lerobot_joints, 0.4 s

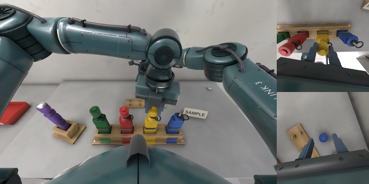R joints 95 4 -119 52 -58 60 144, 595 -1 68, 6 23 -97, 97 -26 0, 54. L joints 106 7 -90 108 106 -86 86, 308 -51 210, -1 0 -100, -25 -97 1, 31. Torso joints 348. Base. Head 0 45. Camera 111 0 498, 71 0 -71, 0 -100 0
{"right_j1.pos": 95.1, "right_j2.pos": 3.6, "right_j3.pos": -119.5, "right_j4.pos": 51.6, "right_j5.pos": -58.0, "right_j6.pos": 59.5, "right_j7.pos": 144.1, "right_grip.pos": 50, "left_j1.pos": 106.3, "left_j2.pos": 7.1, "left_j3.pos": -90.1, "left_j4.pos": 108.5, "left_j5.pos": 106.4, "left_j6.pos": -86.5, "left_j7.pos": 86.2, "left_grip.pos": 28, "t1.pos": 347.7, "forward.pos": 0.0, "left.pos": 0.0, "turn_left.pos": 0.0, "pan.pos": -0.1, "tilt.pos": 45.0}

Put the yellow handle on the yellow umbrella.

{"right_j1.pos": 95.1, "right_j2.pos": 3.6, "right_j3.pos": -119.5, "right_j4.pos": 51.6, "right_j5.pos": -58.0, "right_j6.pos": 59.5, "right_j7.pos": 144.1, "right_grip.pos": 50, "left_j1.pos": 106.1, "left_j2.pos": 7.1, "left_j3.pos": -90.3, "left_j4.pos": 108.6, "left_j5.pos": 106.1, "left_j6.pos": -86.3, "left_j7.pos": 86.2, "left_grip.pos": 0, "t1.pos": 347.8, "forward.pos": 0.1, "left.pos": 0.0, "turn_left.pos": 0.0, "pan.pos": -0.1, "tilt.pos": 45.0}
